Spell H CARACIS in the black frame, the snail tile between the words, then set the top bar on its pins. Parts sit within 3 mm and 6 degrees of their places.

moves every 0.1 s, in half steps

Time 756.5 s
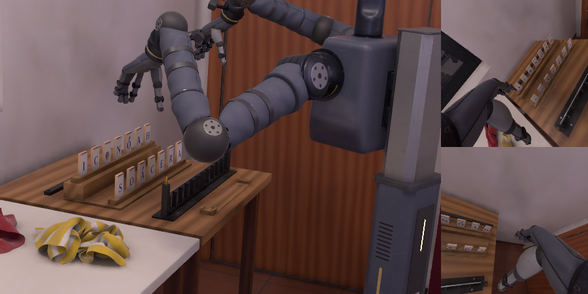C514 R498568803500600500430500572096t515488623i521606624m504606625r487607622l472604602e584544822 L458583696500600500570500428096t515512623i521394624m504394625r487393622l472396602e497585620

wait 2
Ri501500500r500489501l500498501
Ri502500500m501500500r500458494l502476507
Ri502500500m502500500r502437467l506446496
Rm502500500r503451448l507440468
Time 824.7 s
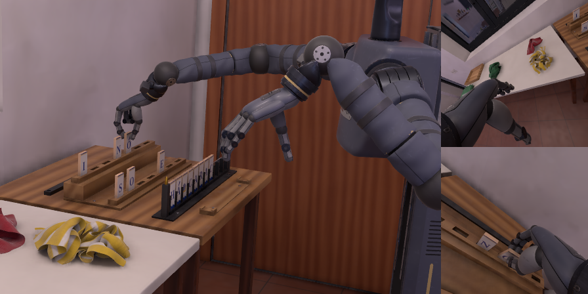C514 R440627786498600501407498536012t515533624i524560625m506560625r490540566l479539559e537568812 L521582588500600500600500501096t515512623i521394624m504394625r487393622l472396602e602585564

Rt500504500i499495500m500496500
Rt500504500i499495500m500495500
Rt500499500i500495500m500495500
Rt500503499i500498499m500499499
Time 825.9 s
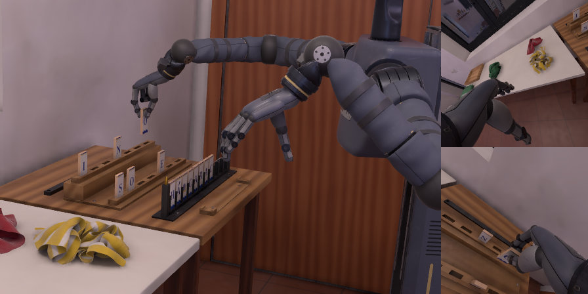C514 R454607784497600501407497536003t515538624i523556625m506556625r490540560l479539554e546560820 L521582588500600500600500501096t515512623i521394624m504394625r487393622l472396602e602585564

R608472484r500501497l500501498
R611486484
R611496484
R611508484r499501499l500501499e561496532
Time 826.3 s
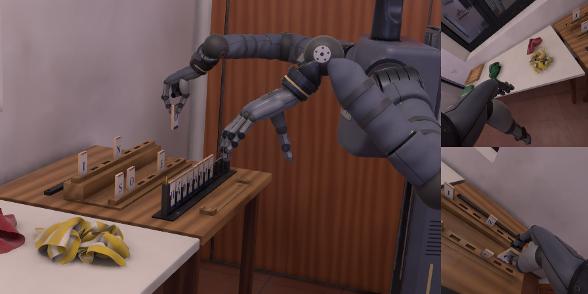C514 R477603780497600501407497536003t515538624i523556625m507556625r490541557l479540552e559559829 L521582588500600500600500501096t515512623i521394624m504394625r487393622l472396602e602585564

R611520484e561498529
R606536483e557506521
R595552484r500502499l500501499e551512519
R571570489e536512512
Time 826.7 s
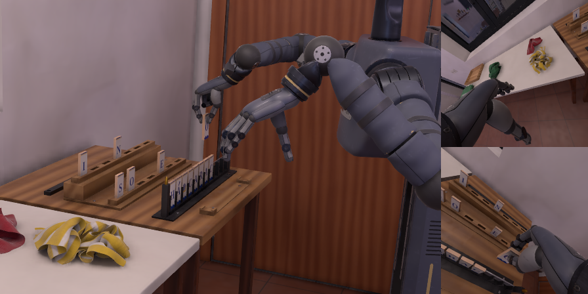C514 R500610777497600501407497536003t515538624i523556625m507556625r490542556l478541551e571560834 L521582588500600500600500501096t515512623i521394624m504394625r487393622l472396602e602585564

R546578492
R524562495
R508538499
R500518500
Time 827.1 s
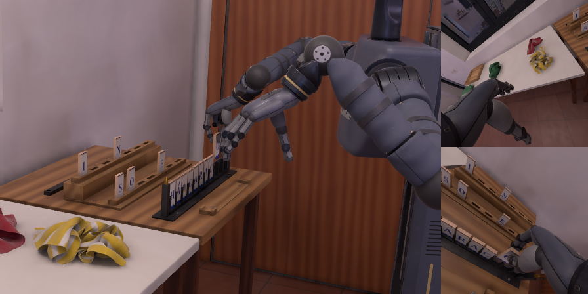C514 R506623776498600501407497536003t515538624i523556625m507556625r490543556l478542551e574563834 L521582588500600500600500501096t515512623i521394624m504394625r487393622l472396602e602585564

R500510500
hold
hold
hold
R500502497500498503500
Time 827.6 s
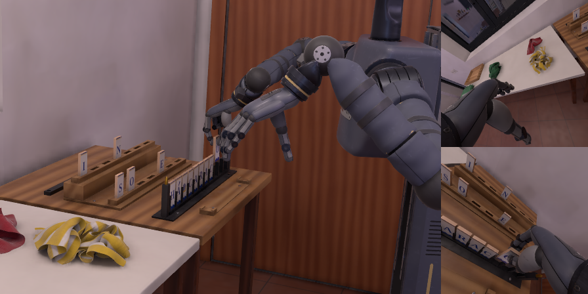C514 R506625776498600501407498536003t515538624i523556625m507556625r490543556l478542551e573563834 L521582588500600500600500501096t515512623i521394624m504394625r487393622l472396602e602585564

R499504494499498504500
R499508494499498504500
R498510499
R500514500
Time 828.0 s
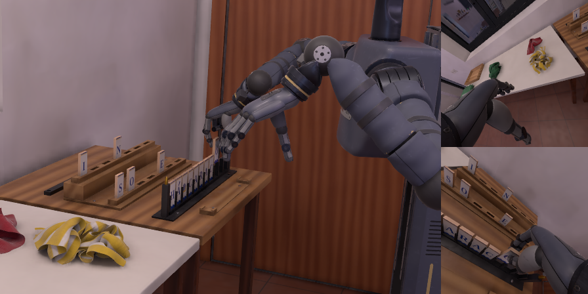C514 R506626775495600501406495535003t515538624i523556625m507556625r490543556l478542551e573564834 L521582588500600500600500501096t515512623i521394624m504394625r487393622l472396602e602585564

R502516501
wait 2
R500500500
hold
R500502500
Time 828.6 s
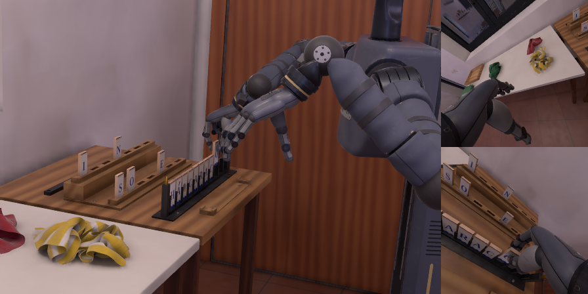C514 R506628775495600501406495535003t515538624i523556625m507556625r490543556l478542551e573564834 L521582588500600500600500501096t515512623i521394624m504394625r487393622l472396602e602585564

R500518500
R500534500t501511496i499494498m499494497
R500538500t500504499i500498499m500498499
R500534500t500499500i500501500m500501500
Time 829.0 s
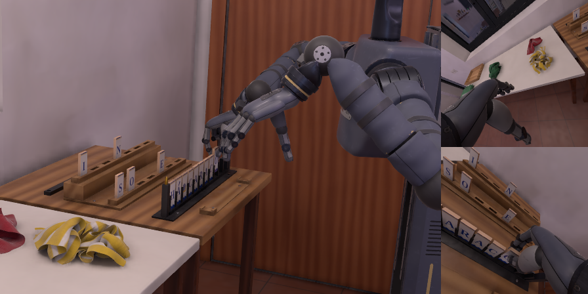C514 R506634775495600501406495535004t515537624i523556625m506556625r490543556l478542551e572566834 L521582588500600500600500501096t515512623i521394624m504394625r487393622l472396602e602585564

R500522500t500498500i500502500m500502500
R500510500t500497500i500503500m500503500
Rt500496500i500504500m500504500
R500496500t500494500i500507500m500506500r500498504l500498504
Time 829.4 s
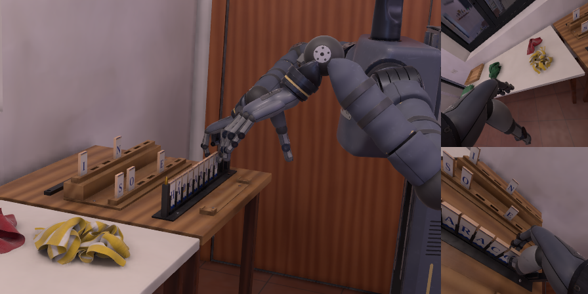C514 R506637775495600501406495535011t515534624i523560625m507560625r490543556l478542551e571567833 L521582588500600500600500501096t515512623i521394624m504394625r487393622l472396602e602585564

R500478500t500495500m500505500r500499503l500499503
R497458498r500498506l501498506
R481442488t500498500r500499504l501500503
R458438476m500501500r500500504l500500503
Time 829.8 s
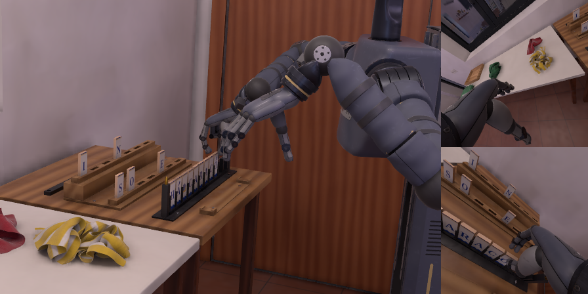C514 R504629774495600501406495535021t515529624i523565625m507565625r490541562l479540556e571565833 L521582588500600500600500501096t515512623i521394624m504394625r487393622l472396602e602585564

R435446463r500500502l500500502
R420458454r500500502e415492463
R412468451r500500502e411492455
R410472449500502500500r500500502l501500501e415494450
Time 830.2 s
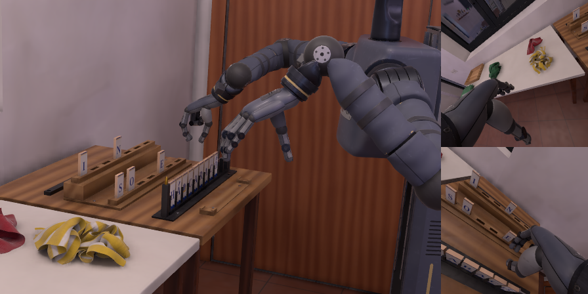C514 R488620765496600501406495535022t515529624i523565625m507565625r490541565l478540558e554564826 L521582588500600500600500501096t515512623i521394624m504394625r487393622l472396602e602585564

R410478449e418498443
R409480448500500500500r500499501l500499501e423498439
R409484448e429496435
R409486448500500500500
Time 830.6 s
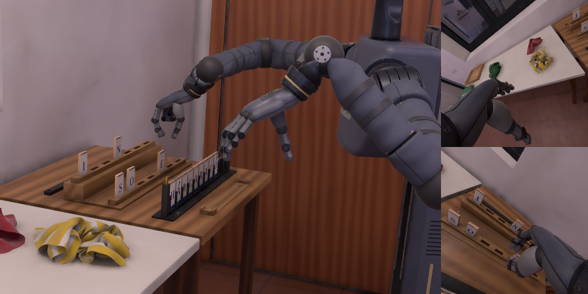C514 R468615754497600501406496535022t515528624i523565625m507565625r490540566l478539559e538563813 L521582588500600500600500501096t515512623i521394624m504394625r487393622l472396602e602585564

R410488446
R409490448
R410492449
R409494448
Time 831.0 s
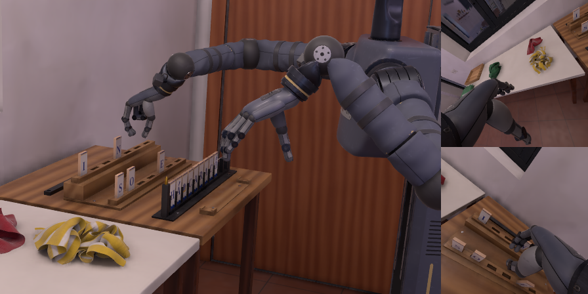C514 R449613743497600501406497535022t515528624i523565625m507565625r490540566l478539560e525562797 L521582588500600500600500501096t515512623i521394624m504394625r487393622l472396602e602585564

R409496448500500500500
R409498448
R412502451
R415506453
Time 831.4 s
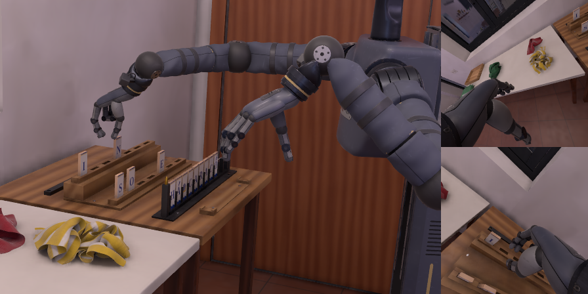C514 R429613731498600501406498535022t515528624i523565625m507565625r490540566l478539560e516562775 L521582588500600500600500501096t515512623i521394624m504394625r487393622l472396602e602585564

R425512460
R439518468
R463524482
R486526495
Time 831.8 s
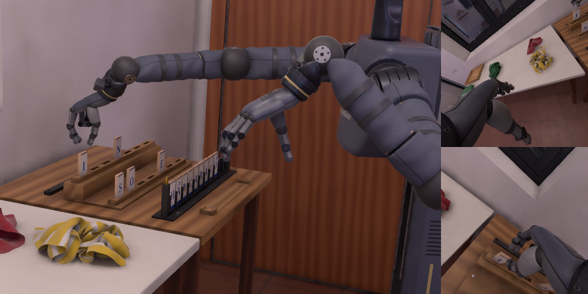C514 R417616724498600501406498535022t515528624i523565625m507565625r490540566l478539560e514564751 L521583588500600500600500501096t515512623i521394624m504394625r487393622l472396602e602585564

R498522503
R499514504
hold
R500502500
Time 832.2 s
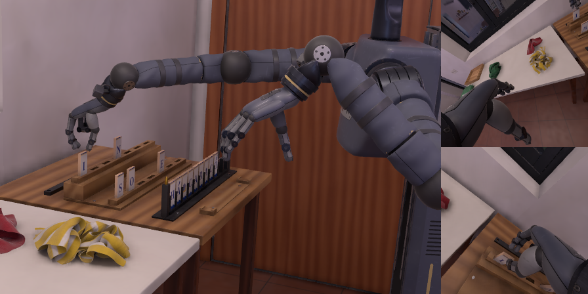C514 R416619724497600501407497535022t515528624i523565625m507565625r490540566l478539560e514566750 L521582588500600500600500501096t515512623i521394624m504394625r487393622l472396602e602585564

hold
hold
hold
hold
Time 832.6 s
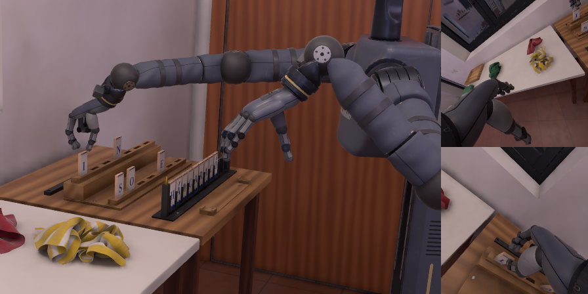C514 R416619724497600501406497535022t515528624i523565625m507565625r490540566l478539560e514566750 L521582588500600500600500501096t515512623i521394624m504394625r487393622l472396602e602585564

R502518501501502498500t500504500i500495500m500496500
R503536502
R502542501t500504500i500495500m500495500
R499534502t500504500i500495500m500495500
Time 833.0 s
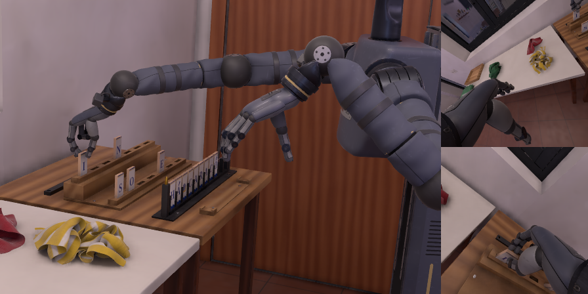C514 R417625725498600501407498536014t515532624i523560625m507561625r490540566l478539560e515569748 L521583588500600500600500501096t515512623i521394624m504394625r487393622l472396602e602585564

R501522498i500495500m500495500
Rt500504500i500495500m500495500
R500500500t500504500i500495500m500495500
Rt500499500m500495500
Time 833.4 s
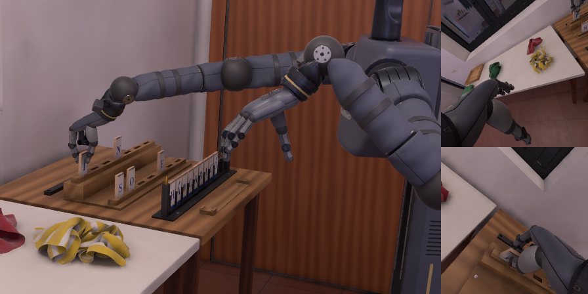C514 R417628725498600501407497536006t515535625i524555626m507556626r490540566l478539560e515570747 L521582588500600500600500501096t515512623i521394624m504394625r487393622l472396602e602585564

Rt501505498i499497498m499498498r500500499
R500498500t501513495i499495497m499496497r500500497l501501498
R500480500t502520493i499494497m499495496l501501497
R503456502t502517494r500500497
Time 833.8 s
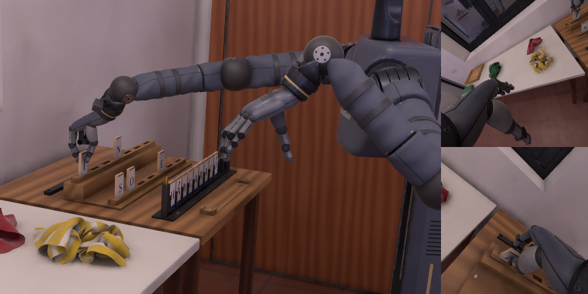C514 R417627725498600501407498536004t515536624i524554625m506555625r490540564l479540558e515569747 L521583588500600500600500501096t515512623i521394624m504394625r487393622l472396602e602585564

R514428511i498492497r500500497l501500498
R530414520m500493497r500500497l501500498
R547416534r500500497l500500498
R563428543498500499500
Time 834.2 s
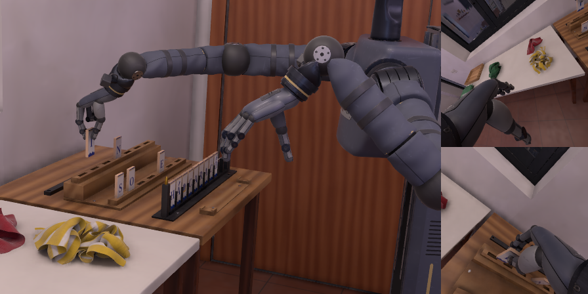C514 R422611728497600502407497536003t515537624i524555625m506555625r490540560l479540555e514561764 L521583588500600500600500501096t515512623i521394624m504394625r487393622l472396602e602585564

R575440550r500501497l500500498
R581450552
R584460554r500501498l500501498
R585466557e544494597
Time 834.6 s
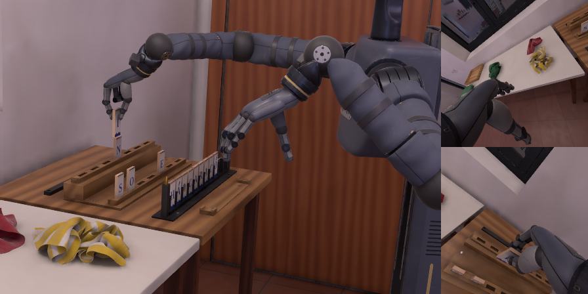C514 R439600739497600501407497536003t515537624i524555625m507555625r490541558l479540553e521555788 L521582588500600500600500501096t515512623i521394624m504394625r487393622l472396602e602585564

R586472558t501515495r499501499l500501499e548496589
R588478559
R589482558
R589488558r500501499l500501499
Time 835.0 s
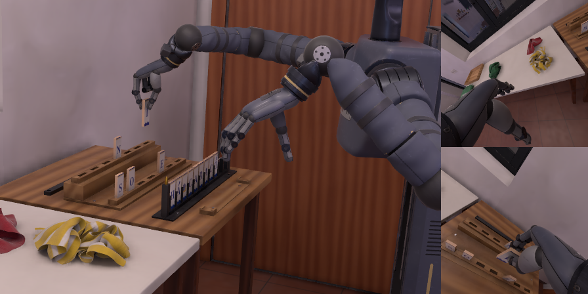C514 R458595752497600501407497536003t515537624i524555625m507555625r490542557l478541552e532554806 L521582588500600500600500501096t515512623i521394624m504394625r487393622l472396602e602585564

R591494559
R591500559
R591504559
R589510558
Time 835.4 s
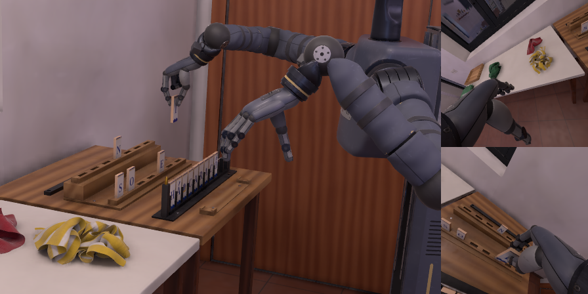C514 R477594764497600501407497536003t515537624i524555625m507555625r490542556l478542551e547555821 L521582588500600500600500501096t515512623i521394624m504394625r487393622l472396602e602585564

R589518558
R588526557
R583536556
R578546552
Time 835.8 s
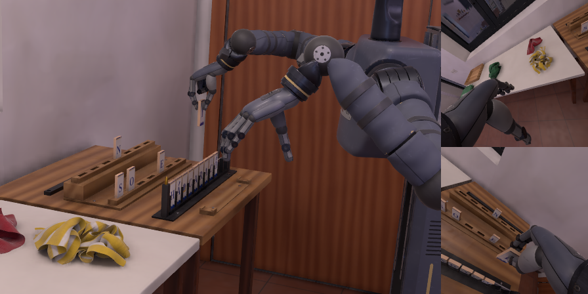C514 R493598775497600501407497536003t515537624i524555625m507555625r490542556l478542551e568558833 L521582588500600500600500501096t515512623i521394624m504394625r487393622l472396602e602585564

R570560546
R559572538
R541582526
R523582515
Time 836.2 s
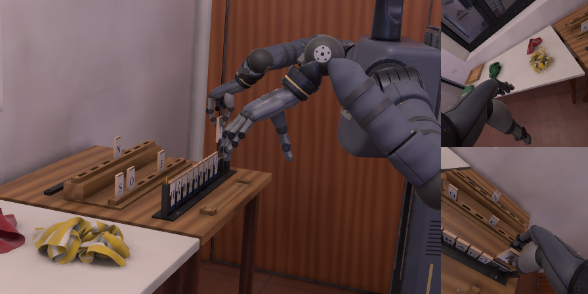C514 R508615784498600501407498536003t515537624i524555625m507555625r490542556l478542551e585560837 L521582588500600500600500501096t515512623i521394624m504394625r487393622l472396602e602585564

R510562507
R503538502
R500518500
R500508500
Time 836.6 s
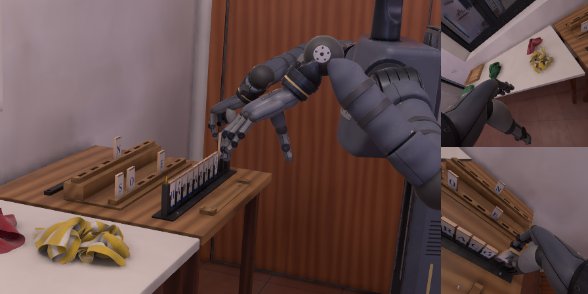C514 R509624785498600501407498536003t515537624i524555625m507555625r490542556l478542551e586561837 L521582588500600500600500501096t515512623i521394624m504394625r487393622l472396602e602585564

hold
hold
R500500500
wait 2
R498504499502500501500
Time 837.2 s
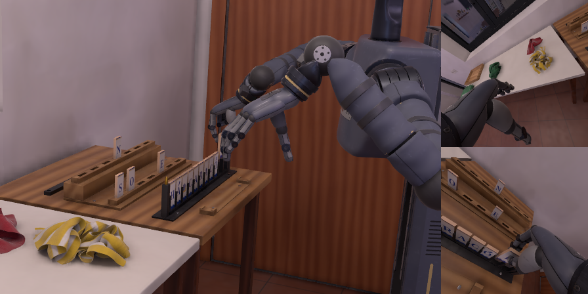C514 R509625785498600501407498536003t515537624i524555625m507555625r490542556l478542551e586561837 L521582588500600500600500501096t515512623i521394624m504394625r487393622l472396602e602585564

R497508498503500502500
R498510496
R498508499
R500512500
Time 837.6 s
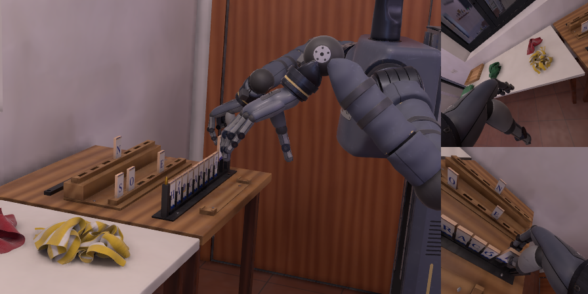C514 R509627785497600502407496536003t515537624i524555625m507555625r490542556l478542551e584562837 L521582588500600500600500501096t515512623i521394624m504394625r487393622l472396602e602585564

R502514501
R502510501
hold
hold
hold
